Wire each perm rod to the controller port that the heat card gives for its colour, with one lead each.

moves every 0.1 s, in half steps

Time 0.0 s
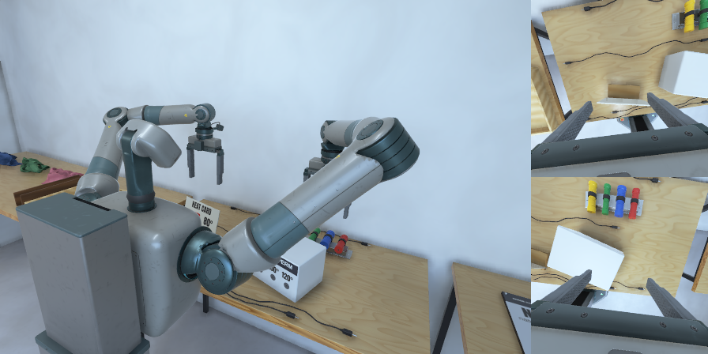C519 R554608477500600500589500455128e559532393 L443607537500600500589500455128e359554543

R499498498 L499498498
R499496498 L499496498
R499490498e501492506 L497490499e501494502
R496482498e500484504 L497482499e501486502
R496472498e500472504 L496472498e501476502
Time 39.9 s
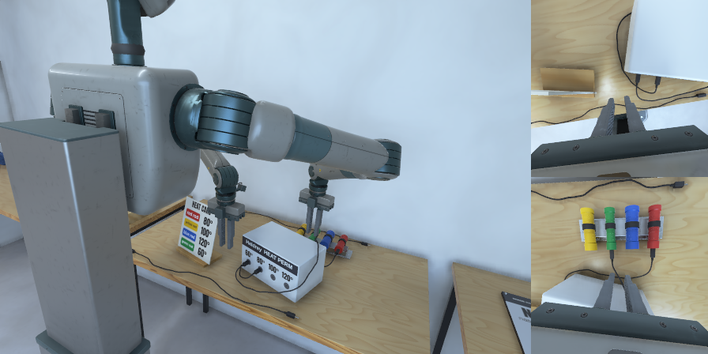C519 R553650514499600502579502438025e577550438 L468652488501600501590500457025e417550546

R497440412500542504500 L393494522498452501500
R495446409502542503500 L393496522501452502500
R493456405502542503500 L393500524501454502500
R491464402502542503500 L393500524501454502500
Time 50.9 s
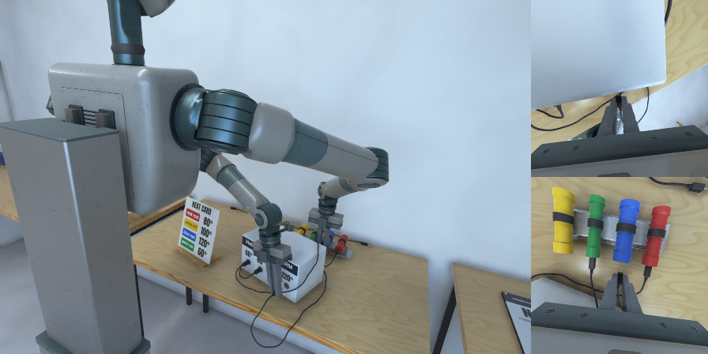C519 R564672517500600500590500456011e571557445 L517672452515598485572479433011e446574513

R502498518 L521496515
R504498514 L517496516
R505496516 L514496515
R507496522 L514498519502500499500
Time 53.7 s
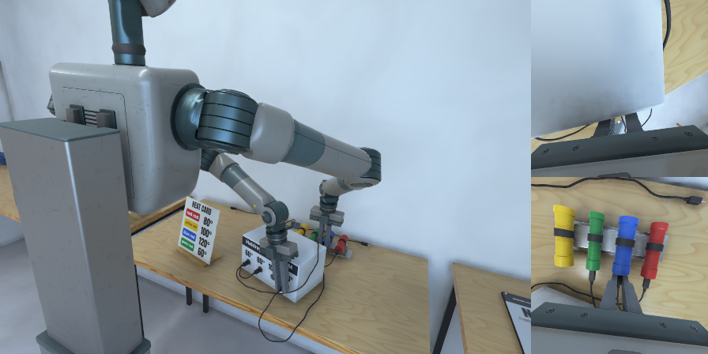C519 R567672522500600500590500456011e568559449 L522672456515598486572479433018e448573512

hold
L496496498500500500485
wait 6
L496494498
hold
hold
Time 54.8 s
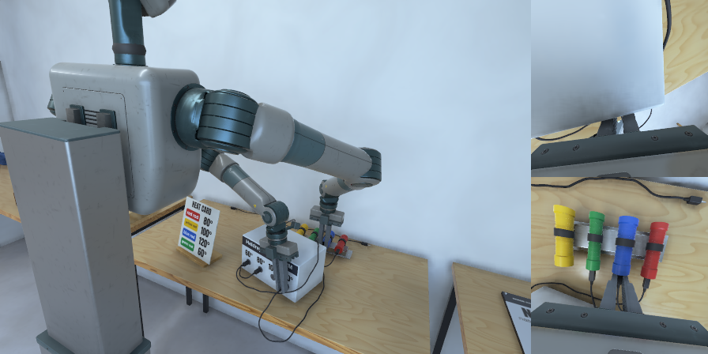C519 R567672522500600500590500456011e568559449 L522672456514598485572480433011e448573512

L504494507501500497500
L511496514502500496500
L522496524504500495500
L530496533506500494500
L531496535
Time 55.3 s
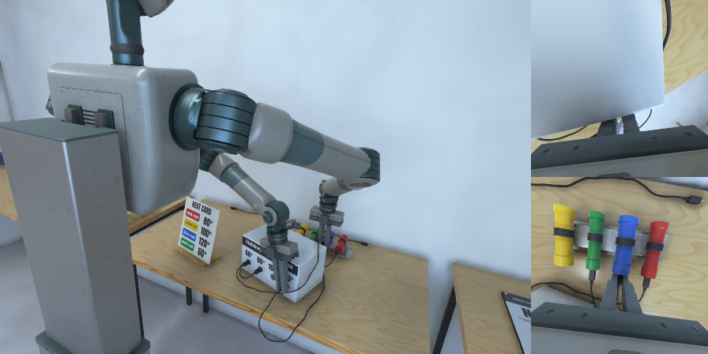C519 R567672522500600500590500456011e568559449 L522672456514598485571479433011e449573511

hold
hold
L510496527
L498496515507498496500
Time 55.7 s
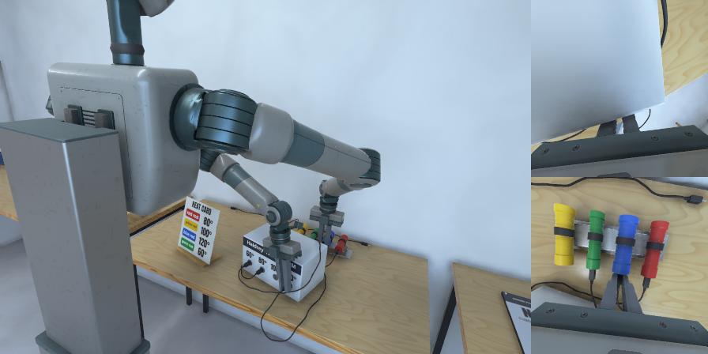C519 R567672522500600500590500456011e568559450 L525672457515598484571479433011e449573510

L485494502503500498500
L483494499503500501500
hold
hold
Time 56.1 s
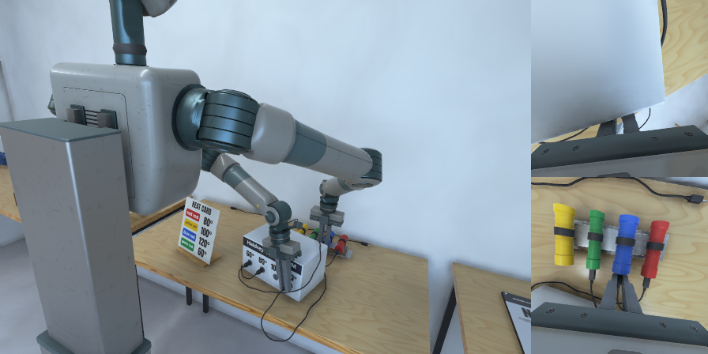C519 R567672522499600500590501456011e568559449 L525672457516598485572478434011e448573511

R497496499 L484494501
hold
hold
hold
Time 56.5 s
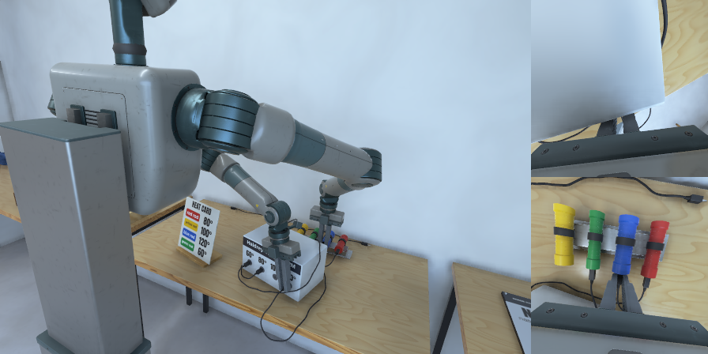C519 R567672522500600500590500456011e568559449 L524672457515598485571479433011e448573511

R497496499500500500511 L488494500501500502511
hold
hold
R496498498
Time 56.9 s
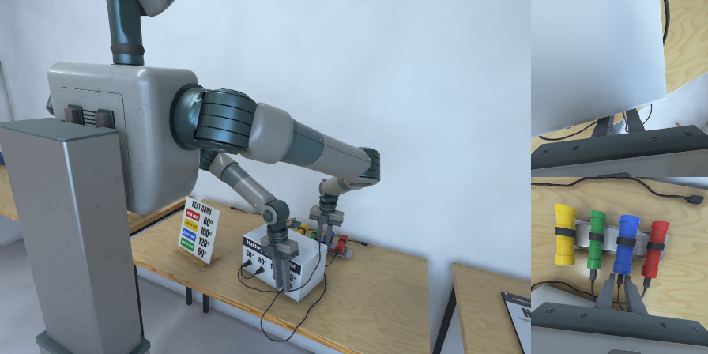C519 R566672522500600500590500456022e568559450 L522671457515598485571479433022e448573512

R498490497 L494488499
R498474497 L487466498
R497452495502504499500e516468495 L476440503500496500500
R493436493503510501500 L462420512499490498500
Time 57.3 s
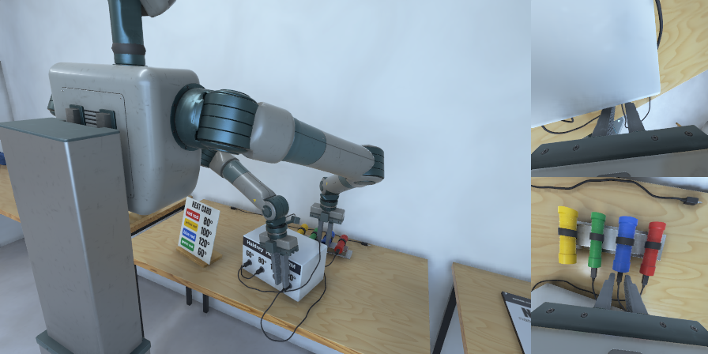C519 R567669522499600500590500456022e569557449 L521668457515598486572479434022e448570514

R490426487502518503500 L448410526499480498500
R488426481502526503500 L434406541499472498500
R489432479501530506500 L428406552499468498500
R489438479503532505500 L427408557499468498500
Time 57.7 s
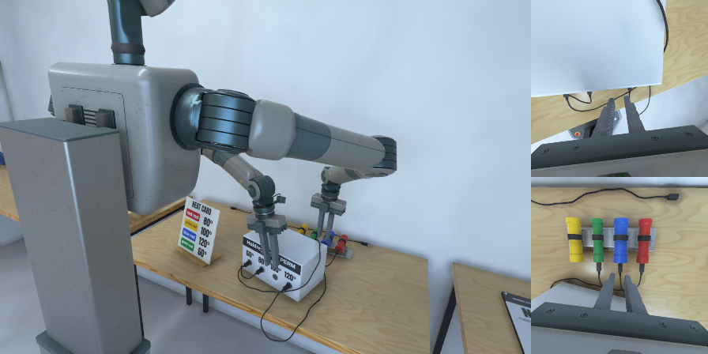C519 R565656519498600502582503443022e575549443 L511651464518598488581478446022e440562526

R491446478503528505500 L431418555500472500500
R489450479502524503500 L440428547500478500500
R489462483502516503500 L455448533500484500500
R493476488 L472470520
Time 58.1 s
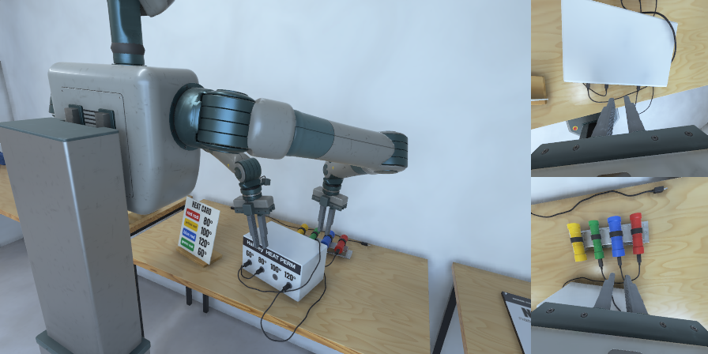C519 R564649516496600504574506433022e578545437 L502640472521597490587477457022e431555537

hold
hold
hold
L497498499
hold
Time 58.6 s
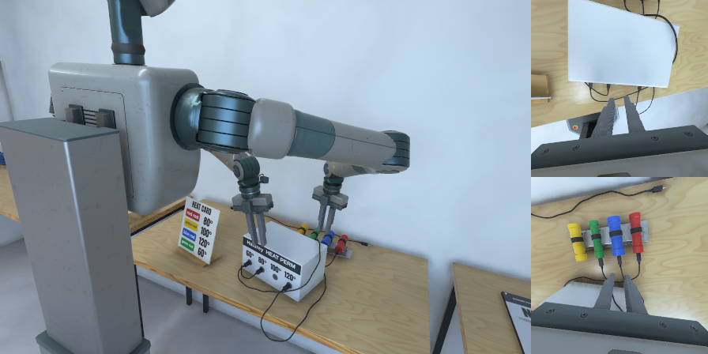C519 R564648516495600504573506432022e579544436 L501639472520597490588478457022e429555538

L497498499
L497500499
hold
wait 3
B506495500
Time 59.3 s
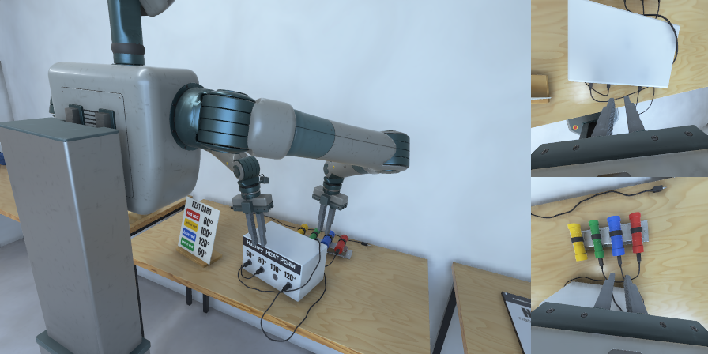C519 R564648516495600504574506432022e579544437 L501639472520597490588478457022e429555538

B515487500
B526478500
B534471500
B542465500
